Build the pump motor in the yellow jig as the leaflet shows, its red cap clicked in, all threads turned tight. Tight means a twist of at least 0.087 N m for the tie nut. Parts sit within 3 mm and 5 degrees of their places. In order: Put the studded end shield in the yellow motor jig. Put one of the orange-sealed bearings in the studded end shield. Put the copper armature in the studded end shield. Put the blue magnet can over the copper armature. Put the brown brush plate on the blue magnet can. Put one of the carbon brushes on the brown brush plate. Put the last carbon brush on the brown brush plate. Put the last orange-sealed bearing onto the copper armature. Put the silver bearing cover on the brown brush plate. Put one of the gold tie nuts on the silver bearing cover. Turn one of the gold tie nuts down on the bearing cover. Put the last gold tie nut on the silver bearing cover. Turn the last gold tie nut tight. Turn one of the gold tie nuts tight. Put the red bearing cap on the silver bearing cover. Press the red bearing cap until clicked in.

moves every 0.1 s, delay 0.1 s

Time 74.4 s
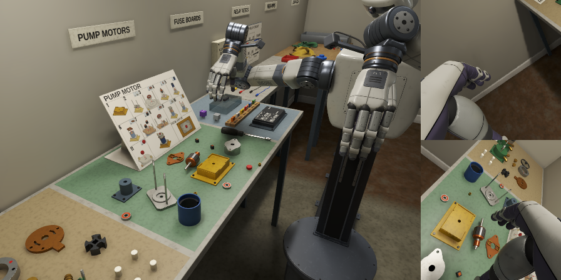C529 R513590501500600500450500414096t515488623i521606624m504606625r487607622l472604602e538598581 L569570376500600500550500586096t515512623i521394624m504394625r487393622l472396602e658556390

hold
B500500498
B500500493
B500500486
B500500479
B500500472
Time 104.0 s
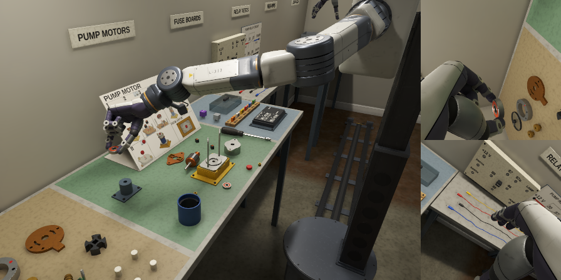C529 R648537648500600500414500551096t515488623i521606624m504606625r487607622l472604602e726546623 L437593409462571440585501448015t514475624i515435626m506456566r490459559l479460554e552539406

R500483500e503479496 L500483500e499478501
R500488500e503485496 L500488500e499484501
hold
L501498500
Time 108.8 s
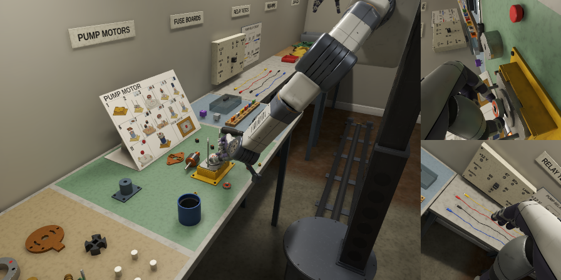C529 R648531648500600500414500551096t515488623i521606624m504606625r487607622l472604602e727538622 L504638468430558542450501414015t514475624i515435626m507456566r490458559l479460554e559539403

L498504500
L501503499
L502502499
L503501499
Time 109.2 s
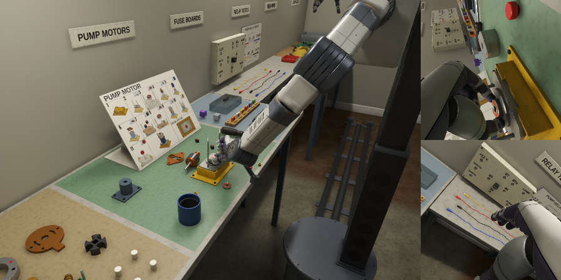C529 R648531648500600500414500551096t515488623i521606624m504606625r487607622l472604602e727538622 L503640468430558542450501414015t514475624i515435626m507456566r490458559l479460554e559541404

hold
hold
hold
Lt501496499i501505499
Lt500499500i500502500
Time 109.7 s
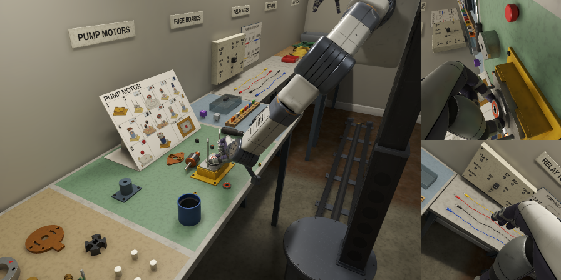C529 R648531648500600500414500551096t515488623i521606624m504606625r487607622l472604602e727538622 L504640468430557542450501414015t514475624i515435626m507456566r490458559l479460554e559541404

Lt500501500i500499500
Lt500503500i500497500
Lt500505500i500495500
Lt501505500i500491499m500501503r500500502l500500502
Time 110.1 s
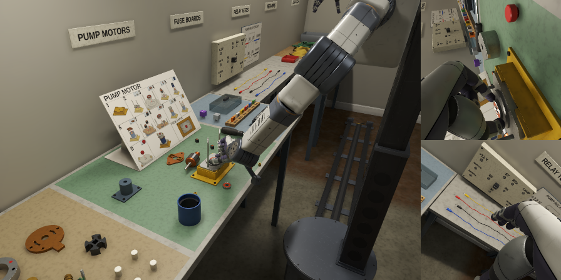C529 R648531648500600500414500551096t515488623i521606624m504606625r487607622l472604602e727538622 L504640468430557542450501414018t513477624i515433626m507456566r490458559l479460554e559541404

Lt501501500m500502504l500500503
Li500494499m500502504
L500499500i501500500m500499505r500500502
L500494500t501499500i500502500l500500502
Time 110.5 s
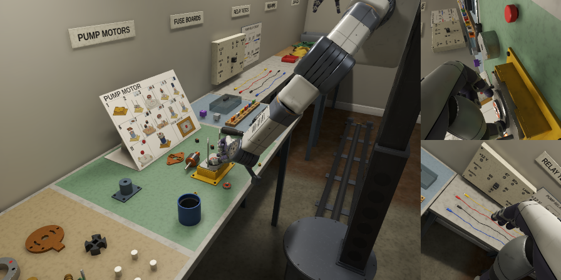C529 R648531648500600500414500551096t515488623i521606624m504606625r487607622l472604602e727538622 L504640468430558542450501414023t514479624i515425625m507458570r490458561l478460557e559541404

L500490500i500503500r500500502
L500491500r500500502
hold
Lr500501501l501501501
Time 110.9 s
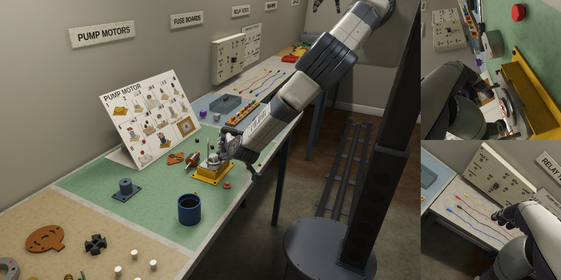C529 R648531648500600500414500551096t515488623i521606624m504606625r487607622l472604602e727538622 L504637468430558542450501414022t515479624i515427625m507456574r490458564l478460558e559539403

Lr500501501
hold
Lt500488500i500511500r500501502
Lr500501501
Lt500488500i501512500
Lt501494498i501506498
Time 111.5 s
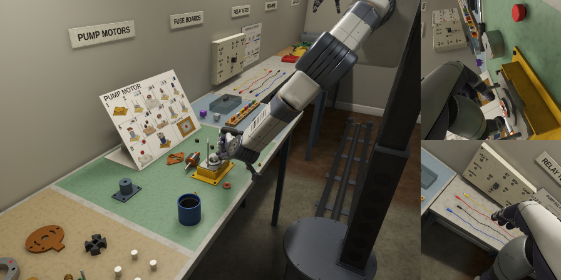C529 R648531648500600500414500551096t515488623i521606624m504606625r487607622l472604602e727538622 L504637468430558542450501414011t515471625i515435625m507456574r490459566l479461559e559539403

Lt502480493i503520493m500500498r500500498l500500498
Lt501494498i501506498m499500500r500500499l500501500
Lt502483494i503516494m500500498r500500498l500500498
Lt502482492i503517492m500500497r500500497l501500497
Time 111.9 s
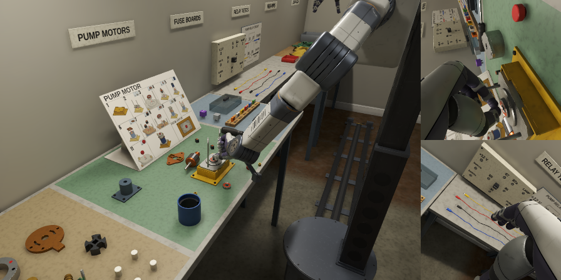C529 R648531648500600500414500551096t515488623i521606624m504606625r487607622l472604602e727538622 L504637468430558542450501414000t516459622i517447622m507456573r490460565l479461558e559539403

Lt499506502i499493502m500500501r500500501l500500501
Lt499505501i498495502m500500501r500500501l500500501
L498501500t500506502i498493502m500500503r500500503l500500503
L496502501t500505502i499496502m500500502
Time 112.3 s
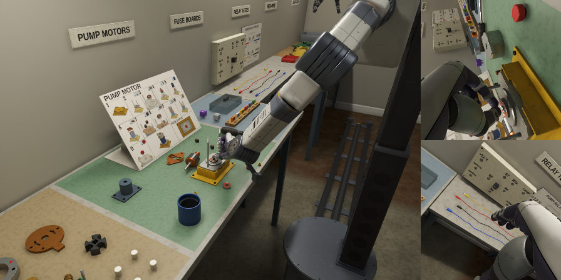C529 R648531648500600500414500551096t515488623i521606624m504606625r487607622l472604602e727538622 L504637468430558542450501414000t515461623i517444624m506456573r490460564l479461558e559539403

L496504501
L497506501
L499508500
L500509500
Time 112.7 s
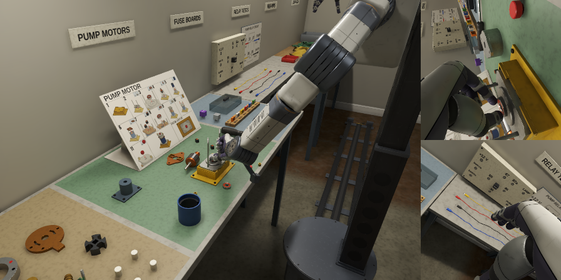C529 R648531648500600500414500551096t515488623i521606624m504606625r487607622l472604602e727538622 L503638468430557542450501414003t515466624i516440626m506456574r490460566l479461559e559540404

L500510499
L500512499
L499512499
hold
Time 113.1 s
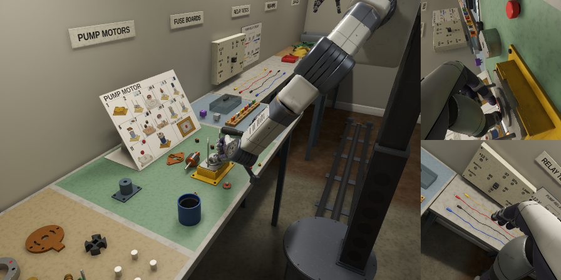C529 R648531648500600500414500551096t515488623i521606624m504606625r487607622l472604602e727538622 L503639468429557542450502414002t513465624i516440626m506456574r490460566l479461559e559542404

Lt503500500
Li500501500
Lt504500500
L500510499t504506500i499494500
L500502499t504509500i499491500
L501492498t505510500i499490500
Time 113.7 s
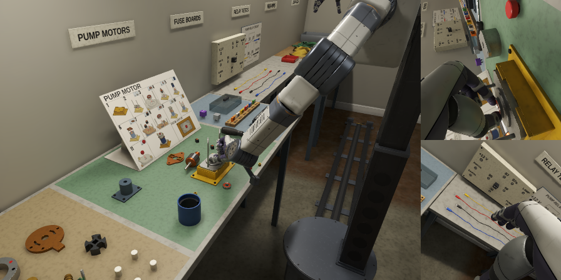C529 R649531648500600500414500551096t515488623i521606624m504606625r487607622l472604602e727538622 L503640468429556543450502414003t513466624i516440625m506456574r490460566l479461559e559542405

L508481493t506509500i500494499
L519473488i500499500
L531471483t499499500
L534471482t497497501
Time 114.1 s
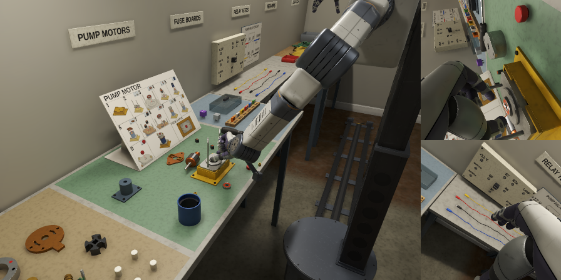C529 R647531648500600500414500551096t515488623i521606624m504606625r487607622l472604602e727538622 L506635466430558541450501414018t518476624i515431625m506456575r490460566l479461559e560535401

L529477484i500501500
L521484488
L510492493
L504497497
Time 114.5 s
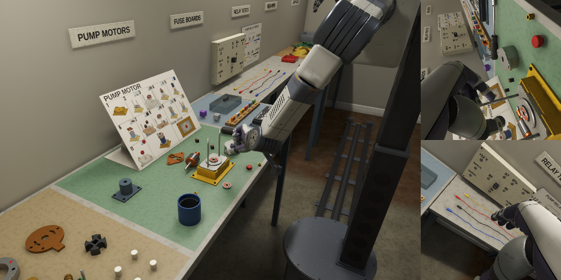C529 R648531648500600500414500551096t515488623i521606624m504606625r487607622l472604602e727538622 L517625460429558541450501413015t515473625i515432625m506456574r490460566l479461559e564522397

hold
hold
hold
Lt500501500i500499501
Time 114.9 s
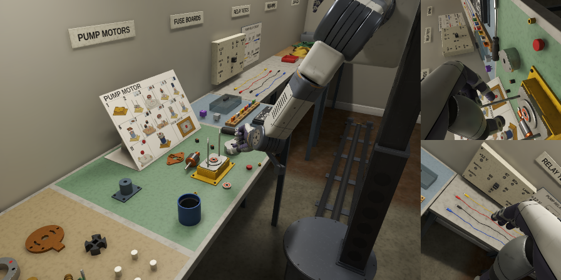C529 R648531648500600500414500551096t515488623i521606624m504606625r487607622l472604602e727538622 L518624459430558542450501414014t515473625i515432625m506456574r490460566l479461559e564521396

Lt500509501i500489502m499500508r500501505l500500501
Lt500523502i500476502m498488533r499499525l501502514
Lt500533499i503468498m497459548r496473551l499490538
Lt500531497i502473496m498445541r496442550l494458547
Li506484496m499453519r498441531l492436529
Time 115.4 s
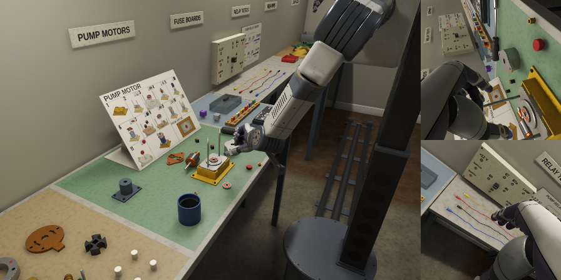C529 R648531648500600500414500551096t515488623i521606624m504606625r487607622l472604602e727538622 L518624459430558542450501414050t515493627i515409628m505447606r489459592l480463575e564521397

Li504493498m501471503r500456506
Li503499500m501487499r501483498l498471494
Lr501491498l500490496
L499497501501498499500t500489502i500511501m500512500r500510499l501511504
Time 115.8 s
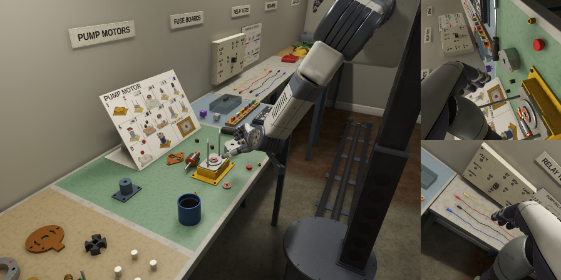C529 R648531648500600500414500551096t515488623i521606624m504606625r487607622l472604602e727538622 L518624459430558542450501414096t515512623i521396625m504396625r487397622l472400605e564521397

L497491502502494498500t500488501i500512501m500512500l501508504
L494483504503488496500t500485501i500513500m500512500r500512500l500511505
L492477506504484495500t500489500i500509500m500512500r500512500l500506501
L491473508504482494500t500488500i500510500m500511500r500506500l500505501
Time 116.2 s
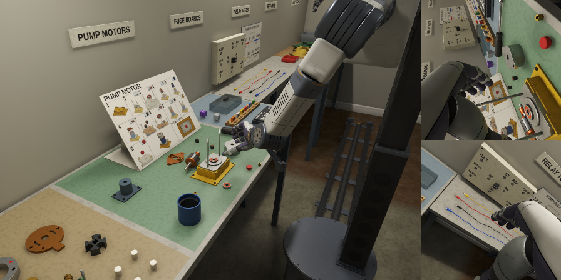C529 R648531648500600500414500551096t515488623i521606624m504606625r487607622l472604602e727538622 L517622460428559538456504410078t515500625i521408626m504407625r487407621l473408608e564519396

L490471508504481493500t500488500i500506500m500504500r500506500
L490471507503480493500t500497500i500502500m500503500r500504500l500502500
L489472507503480493500t500493500i500504500m500504500
L487474508503481493500t501477496i500513499m500510499e510488496
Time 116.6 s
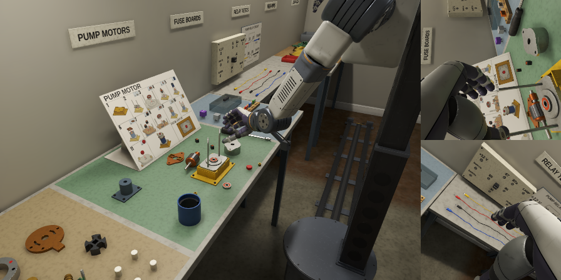C529 R648531648500600500414500551096t515488623i521606624m504606625r487607622l472604602e727538622 L513611462426564522480511403057t515488625i521416626m504415625r487415621l473414609e566511395

L485477510503481492500t500493500i500504500m500502500
L482482511503481492500t500506500i500497500m500498500
L480487512503481491500
L476492514504481490500t500510500
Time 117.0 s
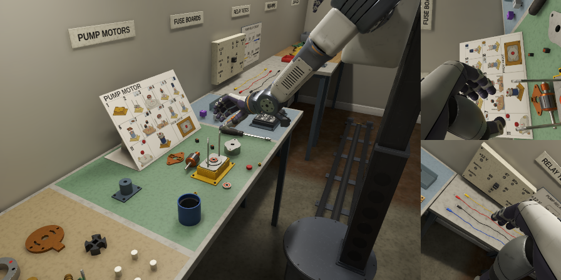C529 R648531648500600500414500551096t515488623i521606624m504606625r487607622l472604602e727538622 L508603465429570506506515401043t515478624i521422626m504420625r487417621l473415609e569507394

L474495515504482489500
L474499514504482489500
L475502513503483489500
L477506512504483488500
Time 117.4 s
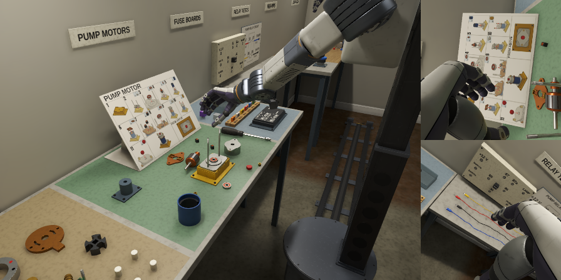C529 R648531648500600500414500551096t515488623i521606624m504606625r487607622l472604602e727538622 L499601470439579494531518407056t515488624i521418626m504418625r487417621l473415609e566512395

L480509510504483487500
L483513508505483487500
L486517507506484487500
L488520506506484487500
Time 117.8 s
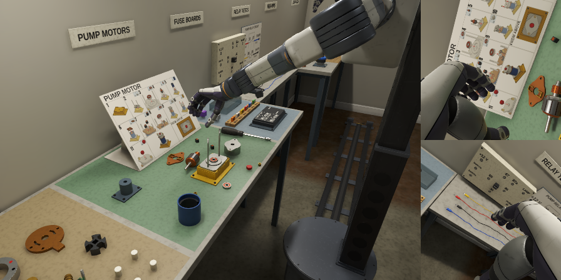C529 R648531648500600500414500551096t515488623i521606624m504606625r487607622l472604602e727538622 L491604474455588487554515417056t515488624i521417626m504418625r487417621l473415609e561522398

L489522505506484487500
L490523504506484487500
L491524503505485487500
L491523503505485487500
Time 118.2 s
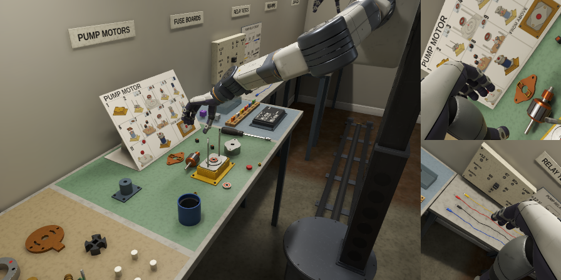C529 R648531648500600500414500551096t515488623i521606624m504606625r487607622l472604602e727538622 L488612476474596487572510431056t515488624i521417626m504418625r487417621l473415609e558532402

L490523504505485487500
L490523503505484487500
L490523503504484487500
L491524503504485487500
